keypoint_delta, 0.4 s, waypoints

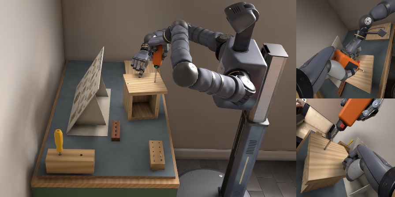R 27 901 1567, -16 88 -45, -27 -48 -83, 0, tips 21 44 80, 17 50 125, 6 44 74, -10 40 66, -22 38 60. L 97 760 1514, -5 100 5, 78 7 -62, 32, tips 32 -20 123, 21 -71 125, 5 -63 123, -10 -43 56, -22 -42 51. Base. Camera 1093, 4 55 83, 100 -8 0

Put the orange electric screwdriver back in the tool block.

R495512498504501502504501502t500500500i499503500m500500501r500500500l500500500 L496501502491499505515502488t488467490i500519495m500512495r500500500l500500500 B500500500
